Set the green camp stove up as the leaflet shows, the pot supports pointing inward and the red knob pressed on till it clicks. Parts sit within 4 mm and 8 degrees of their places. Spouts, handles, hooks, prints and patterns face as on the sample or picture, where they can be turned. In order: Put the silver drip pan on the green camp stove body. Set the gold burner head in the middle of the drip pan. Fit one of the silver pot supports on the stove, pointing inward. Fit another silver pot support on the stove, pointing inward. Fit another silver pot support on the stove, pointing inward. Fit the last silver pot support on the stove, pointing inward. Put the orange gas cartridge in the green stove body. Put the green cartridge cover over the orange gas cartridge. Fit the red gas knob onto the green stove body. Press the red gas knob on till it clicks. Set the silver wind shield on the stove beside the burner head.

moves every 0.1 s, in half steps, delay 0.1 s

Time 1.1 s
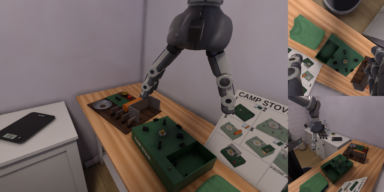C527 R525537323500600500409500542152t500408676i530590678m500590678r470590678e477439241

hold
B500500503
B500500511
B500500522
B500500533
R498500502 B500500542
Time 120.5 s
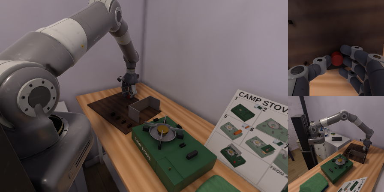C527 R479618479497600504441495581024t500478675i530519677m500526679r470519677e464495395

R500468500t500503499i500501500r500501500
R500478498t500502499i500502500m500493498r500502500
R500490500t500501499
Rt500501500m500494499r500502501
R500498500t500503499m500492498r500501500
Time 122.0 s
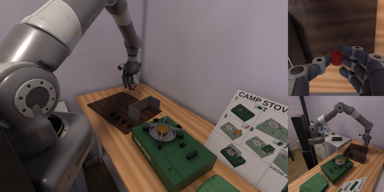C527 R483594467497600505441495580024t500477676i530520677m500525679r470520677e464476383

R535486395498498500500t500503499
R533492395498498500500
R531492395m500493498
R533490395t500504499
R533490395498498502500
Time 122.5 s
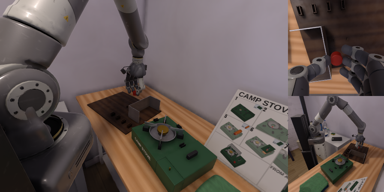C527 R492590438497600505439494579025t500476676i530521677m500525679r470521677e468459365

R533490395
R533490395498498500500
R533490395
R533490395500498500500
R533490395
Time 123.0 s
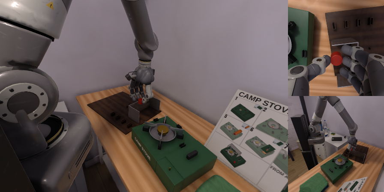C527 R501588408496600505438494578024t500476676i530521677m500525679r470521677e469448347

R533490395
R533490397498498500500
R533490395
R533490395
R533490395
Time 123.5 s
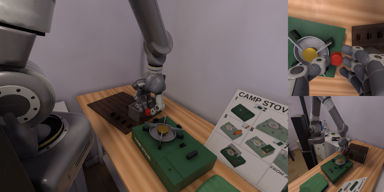C527 R511585379496600505437494577024t500476676i530521677m500525679r470521677e467442331

R533492395498498502500
R533492397
R533490397498498500500
R533492395
R533494395
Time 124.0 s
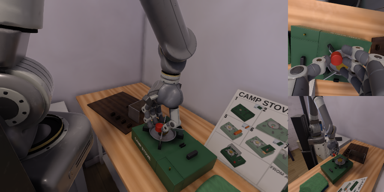C527 R520582350496600505436493576024t500476676i530521677m500525679r470521677e464439320

R531510401
R527536412500498500500
R521554434
R514562461
R506554485
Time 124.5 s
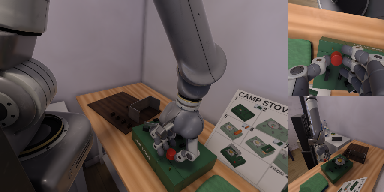C527 R527590327495600506435493576024t500476676i530521677m500525679r470521677e471441315

R500536496
R498518500
R498506500
hold
hold
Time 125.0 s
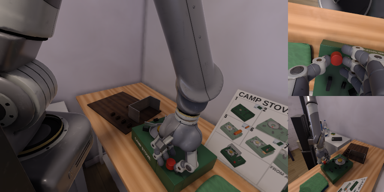C527 R527598326496600505435493576024t500476676i530521677m500525679r470521677e479444316

R502510500
R500518500498500498500
R500522500
R500518500
R500510500
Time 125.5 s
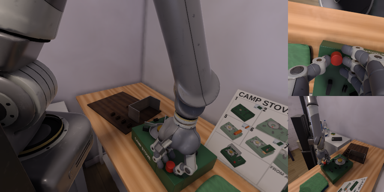C527 R527601326497600504435494576024t500476676i530521677m500525679r470521677e482445317

hold
R500500500
hold
Rt500506498i500499500m500492498r500499500
R500506500t500511496i500496499m500489496r500496499
R500514500t500516494i500494498m500487495r500494498
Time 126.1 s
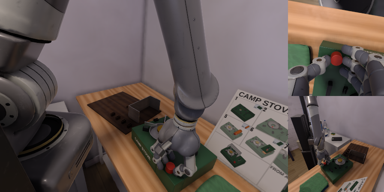C527 R528602326497600504435495576024t500477676i530520677m500525679r470520677e483446317

R500518500t500515495
R498524502m500485496
R498528502t500512496i500498500m500483496r500498500
R496528504t500513495m500485497
hold
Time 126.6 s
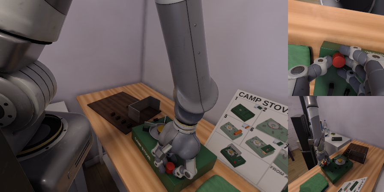C527 R528605325498600504435495576023t500481673i530515675m500528678r470515675e486447318

hold
R496520504t500511497
R496514504t500508498i500502501m500486498r500501501
R494502503t500506499i500503501m500487498r500503501
R494494503t500504499i500504501m500488498
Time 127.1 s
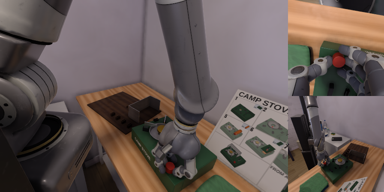C527 R528604325497600505435495576024t500481674i530515676m500528679r470515676e486447317

R496490504t500502500i500504501m500490498r500504501
R496488502t500502500i500504501m500492498r500504501
R498492502m500493498
Rt500504499
hold
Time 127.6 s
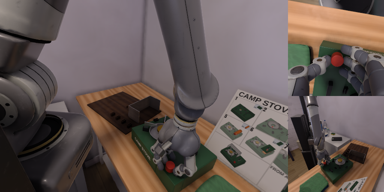C527 R528602326497600504435495576025t500477676i530520677m500526679r470520677e483446317

hold
R498490500t500509497i500499500m500493498r500499500
R498482500t500512495i500497499m500491497r500497499
R500480500
R500484500i500497499m500489497r500497499
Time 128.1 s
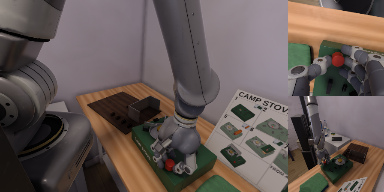C527 R527600326497600504435495576024t500480675i530519677m500528679r470519677e481445317

R502490500t500509497m500487497
R500498500
hold
hold
R502504498504500502500
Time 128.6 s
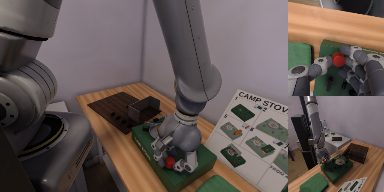C527 R528598326497600504435495576024t500482674i530517676m500529680r470517676e479444317

R504510496506500505500
R507516495506500505500
R504518496504500504500
R500518498
R500516500
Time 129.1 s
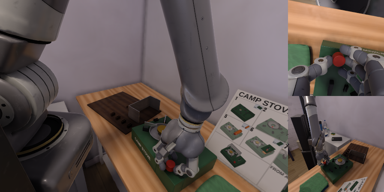C527 R529602325493599508435489575024t500482674i530517676m500529680r470517676e485446315

R500512500
R500504500
hold
hold
R500506500
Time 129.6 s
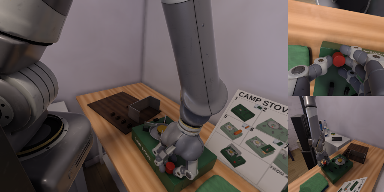C527 R528604325493599508435489575024t500482674i530517676m500529680r470517676e487448315

R500512500
R500516500
R500522500m500485496r500499500
R498528502i500499500m500484496
R496534504t500507498i500498500m500482496r500498500
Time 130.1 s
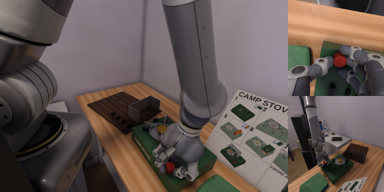C527 R529605325494600508435490575023t500484672i530517676m500531680r470517676e488448315

R496540504t500509497i500497499m500481495r500497499
R498544504t500510497m500480495
R496544504t500511497i500497499r500496500
R504502502500500500500t500512497i500497499m500477496r500495500
Rm500477495
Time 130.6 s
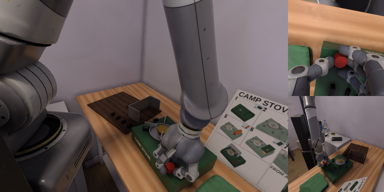C527 R529605325494599509435489575023t500485671i530513675m500532679r470515675e489449314

Rt500513495
Ri500499500
hold
hold
R498502500
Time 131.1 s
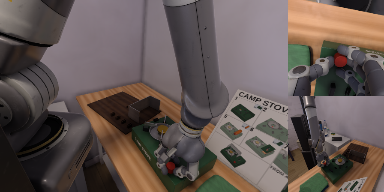C527 R530605325494599509435489575023t500486673i530511675m500532680r470511675e488448314

R498500500
Rt500510497i500501501m500479495r500501501
R500500500t500504500i500504502m500482496r500504502
Rt500499501i500507502m500485497r500507502
Rt500497501i500507502m500487497r500507502
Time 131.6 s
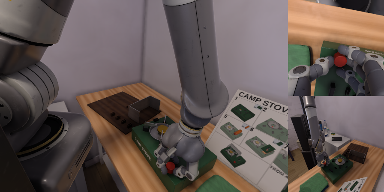C527 R529604325494599509435489575023t500484674i530513676m500532680r470513676e488448314

hold
R500502498
hold
R500502498t500501500m500493499
R496502502m500498500
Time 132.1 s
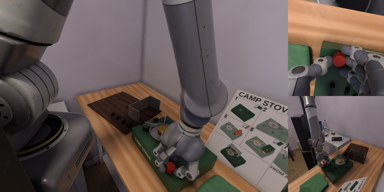C527 R529604325494599509435490575025t500482674i530519678m500530680r470519677e487448314

R494500503t500499500i500501500m500501500r500501500
R489500507t500498500i500502500m500503500r500502500
R489498507t500497500i500504500m500504500r500504500
R491494505496500500500t500494500i500507500m500505499r500506500
R494486503494500497500t500490500i500509500m500503498r500508500
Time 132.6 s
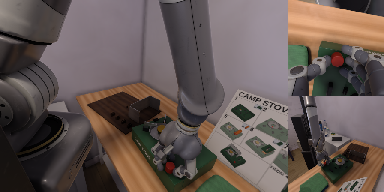C527 R528604326494600508435490575032t500477675i530521678m500533680r470522677e486447314

R496478504491500493500t500489500m500498498r500507500
R498476502489500493500t500492501m500496499
R500482502492500495500t500497500
R502490502494500495500
Rt500501500
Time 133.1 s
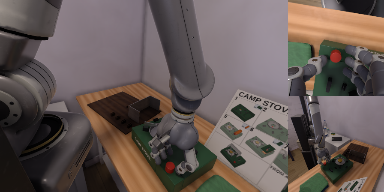C527 R527599326500600501435499576041t500467675i530529678m500531679r470529678e479444319

hold
hold
Rt500504500i500496500m500494499r500496500
hold
Rt500504501m500494500
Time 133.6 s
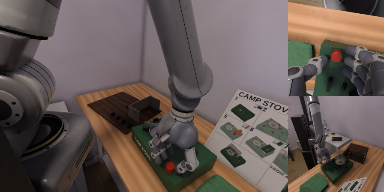C527 R527598326500600500435500576036t500469675i530528678m500529678r470528678e478444320

Rt500504500i500496500m500495500r500496500
Rt500504500i500496500m500496500
Rt500505500i500496500m500495500r500496500
Rt500505500i500496500m500495500r500496500
Rt500504500i500496500m500495500
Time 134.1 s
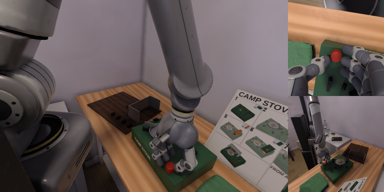C527 R527598326500600500435500576023t500475676i530522678m500521678r470523678e478444320

Rt500505500i500496500m500495500r500496500
Rt500505500i500496500m500495500r500496500
Ri500496500m500495500
Rt500505500i500496500m500495500r500496500
Rt500505500i500496500m500495500r500496500
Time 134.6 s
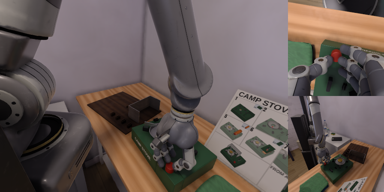C527 R527598326500600500435500576009t500481676i530517678m500514678r470517678e478444320

Ri500496500m500495500
Rt500505500i500496500m500495500r500496500
Rt500505500i500496500m500496500r500496500
Ri500496500
Rt500504500i500496500r500496500
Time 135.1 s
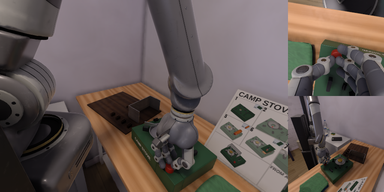C527 R527598326500600500435500576000t500487676i530511678m500508679r470512678e478444320

Ri500496500r500496500
Rr500496500
Rt500504499i500499500m500496499r500500499
Rr500501500
Rt500504498m500496498r500501500
Rt500504498m500496498
R498506502
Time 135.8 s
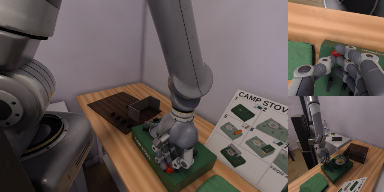C527 R527598326500600500435500576000t500489676i530507678m500509679r470509677e478444320

R498514502
R498518502i500499500
R498524502t500508497i500497499m500494498r500497499
R498530502t500512495i500495498m500492497r500495498
R498534502m500492498
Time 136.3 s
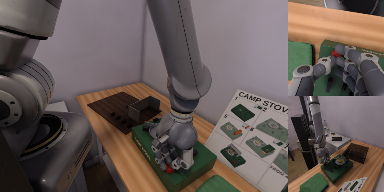C527 R527599326501600499435501576000t500490675i530505677m500509678r470508677e479444320

hold
hold
R496526504
R496520504t500509497i500501500m500492499r500501501
R496510504t500508497
R496500502t500508498i500502501m500493499r500502501
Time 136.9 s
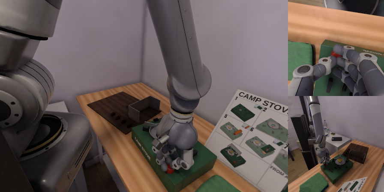C527 R527599326501600499435501576000t500490675i530502676m500509678r470504676e479444320

R498496502t500507498
R498492500m500494498
R500494500t500499499i500507501m500500499r500507501
Rt500486500i500518501m500509499r500517501
Rt500480500i500525501m500518500r500522501
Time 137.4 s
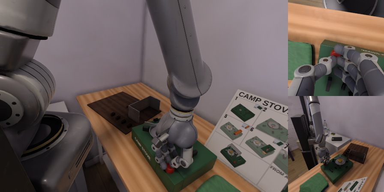C527 R527598327500600500434501576000t500491676i530505677m500510679r470507677e477444320

Rt500479501i500521501m500517500r500519501
Rt500485500m500514499
Rt500492500i500505500m500507499
hold
hold
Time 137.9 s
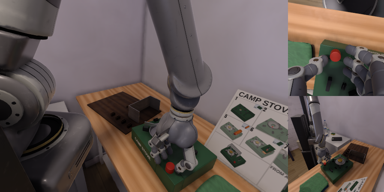C527 R527598327500600500435500576037t500469676i530530678m500529678r470530678e477444320

R500506500502500502500
R500514500
R502522498504500504500
R500526498506500505500
R500520498
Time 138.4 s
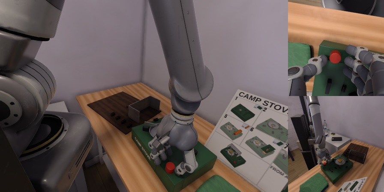C527 R527601327498600501435498576039t500467676i530530678m500530678r470531678e481445319

R500512498504500502500
R500506500
hold
hold
Rt500505500i500495500m500492500r500494500
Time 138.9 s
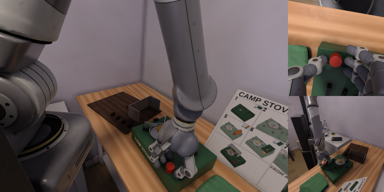C527 R527604326496600504435495576039t500468676i530530678m500530678r470531678e485447318

Rm500491500
R500502500500500500500i500495500m500496500
Rt500505500i500495500m500496500r500494500
Rt500505500i500495500m500501500
Rt500501500i500500499m500499500r500499500
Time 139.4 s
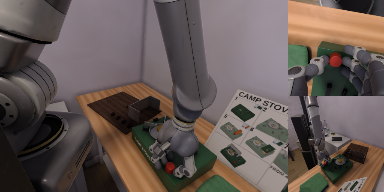C527 R527604327496600504435495576028t500472676i530525678m500524678r470525678e485447318

Rt500503498i500500499m500498499r500500499
Rt500504498i500500499m500496499
Rt500505498i500498500m500495499r500499499
Rt500505499r500498500
hold
hold
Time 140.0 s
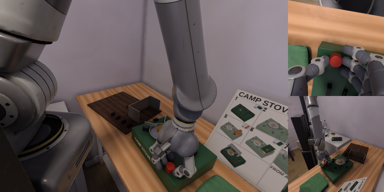C527 R527604326496600504435495576025t500474675i530522677m500523678r470522677e485447318

hold
R498498500
R498496500
hold
Ri500499500
hold
Rr500499500
Rt500504499m500497499
Rt500501500m500499500r500500499
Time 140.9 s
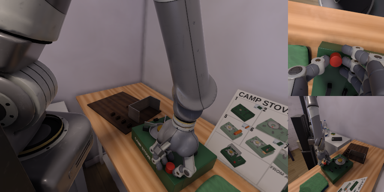C527 R527604326496600504435495576026t500474676i530521677m500524678r470520677e485447318

Rt500499500i500501500m500501500r500501500
Rt500498500i500503500m500502500r500503500
Rt500497500i500505500m500504500r500505501
Rt500496500i500505500m500505500r500506500
Rt500495500i500506501m500505500r500507501
Rt500497500i500505501
hold
